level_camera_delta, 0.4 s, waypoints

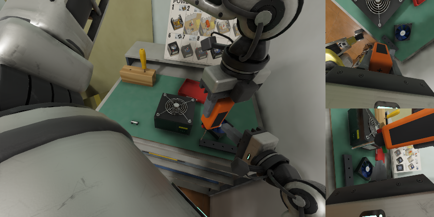R 197 347 203, -27 36 89, -2 -93 36, 0. L 136 256 203, 0 100 0, 96 0 26, 42. Base. Head 44 51. Camera 507, 0 78 63, 100 0 0

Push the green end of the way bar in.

R504482515508499493501 L521501503500499500490 B500500500 E500500
